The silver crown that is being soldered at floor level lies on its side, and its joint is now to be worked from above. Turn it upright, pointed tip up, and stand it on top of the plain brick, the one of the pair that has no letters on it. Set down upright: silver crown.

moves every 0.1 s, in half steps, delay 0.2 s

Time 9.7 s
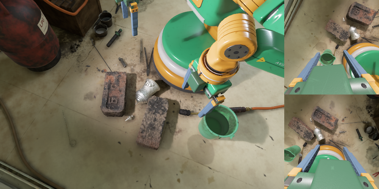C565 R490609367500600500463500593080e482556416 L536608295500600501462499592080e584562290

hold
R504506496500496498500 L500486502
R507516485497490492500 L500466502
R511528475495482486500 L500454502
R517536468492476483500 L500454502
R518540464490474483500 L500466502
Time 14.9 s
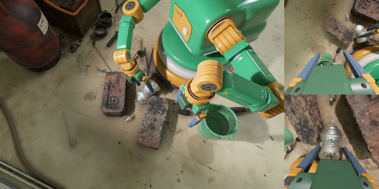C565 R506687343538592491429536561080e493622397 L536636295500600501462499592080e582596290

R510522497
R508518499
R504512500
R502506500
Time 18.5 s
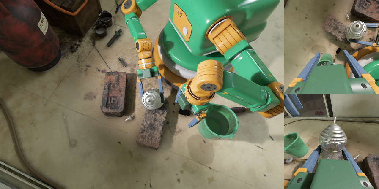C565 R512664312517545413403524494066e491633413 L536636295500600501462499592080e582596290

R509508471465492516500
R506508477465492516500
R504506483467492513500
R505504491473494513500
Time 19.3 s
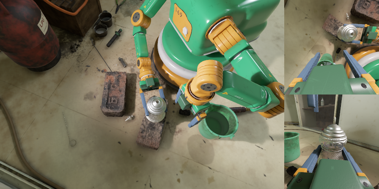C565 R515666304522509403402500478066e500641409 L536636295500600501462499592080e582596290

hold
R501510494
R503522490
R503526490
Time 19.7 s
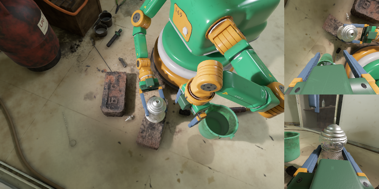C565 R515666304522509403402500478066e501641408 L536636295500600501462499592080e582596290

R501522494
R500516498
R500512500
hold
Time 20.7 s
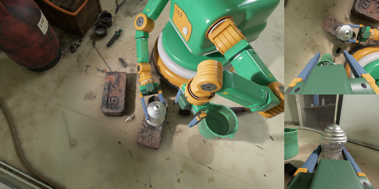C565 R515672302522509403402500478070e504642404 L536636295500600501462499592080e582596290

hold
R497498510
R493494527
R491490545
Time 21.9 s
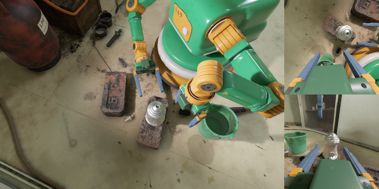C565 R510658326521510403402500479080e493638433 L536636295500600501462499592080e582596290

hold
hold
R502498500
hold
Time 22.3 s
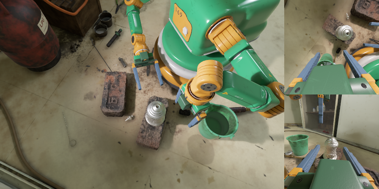C565 R509654329522509403402500478080e492635435 L536636295500600501462499592080e582596290

hold
R500500500
hold
hold
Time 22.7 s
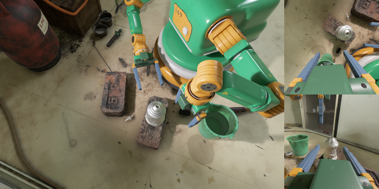C565 R509654329522509403402500478080e492635435 L536636295500600501462499592080e582596290

hold
hold
hold
hold
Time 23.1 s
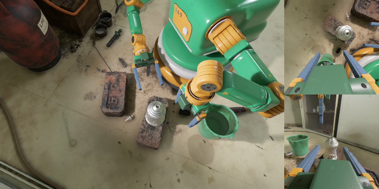C565 R509654329522509403402500478080e492635435 L536636295500600501462499592080e582596290

done
